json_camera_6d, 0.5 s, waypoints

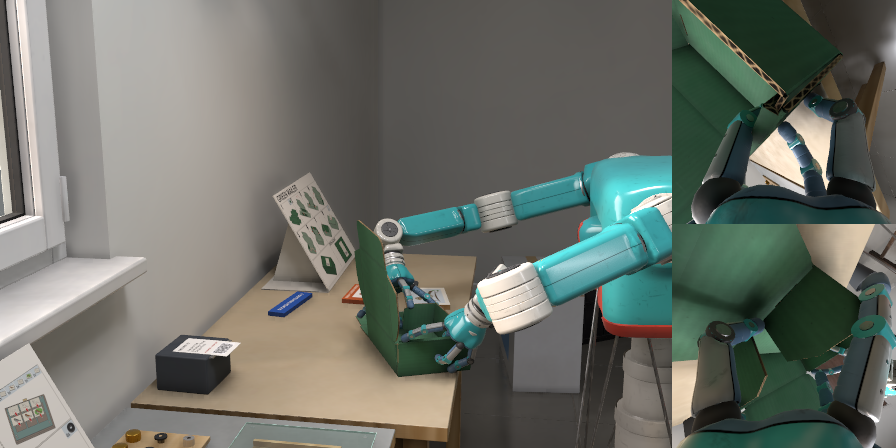R 155 214 1905, 16 86 -49, 15 -51 -85, 91, tips 0 -37 123, 91 0 113, 0 68 123, -100 0 105. L 206 273 1688, -53 71 46, 84 51 18, 105, tips 0 37 125, 17 0 126, 0 -81 119, 0 0 115. Base. Camera 1410, -1 -98 -21
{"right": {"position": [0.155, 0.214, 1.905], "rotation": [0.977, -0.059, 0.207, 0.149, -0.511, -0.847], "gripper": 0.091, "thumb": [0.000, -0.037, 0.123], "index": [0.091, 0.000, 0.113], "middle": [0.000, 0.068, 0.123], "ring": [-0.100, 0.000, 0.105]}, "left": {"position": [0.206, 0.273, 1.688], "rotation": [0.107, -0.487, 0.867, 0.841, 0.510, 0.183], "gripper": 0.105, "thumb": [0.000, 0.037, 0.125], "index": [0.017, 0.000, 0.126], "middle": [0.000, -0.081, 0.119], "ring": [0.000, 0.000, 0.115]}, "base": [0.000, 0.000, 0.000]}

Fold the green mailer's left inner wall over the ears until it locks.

{"right": {"position": [0.154, 0.214, 1.905], "rotation": [0.977, -0.060, 0.203, 0.144, -0.510, -0.848], "gripper": 0.091, "thumb": [0.000, -0.037, 0.123], "index": [0.076, 0.000, 0.122], "middle": [0.000, 0.068, 0.123], "ring": [-0.081, 0.000, 0.120]}, "left": {"position": [0.210, 0.282, 1.688], "rotation": [0.099, -0.490, 0.866, 0.864, 0.474, 0.169], "gripper": 0.089, "thumb": [0.000, 0.037, 0.125], "index": [0.004, -0.001, 0.120], "middle": [0.000, -0.057, 0.127], "ring": [0.009, 0.000, 0.107]}, "base": [0.000, 0.000, 0.000]}
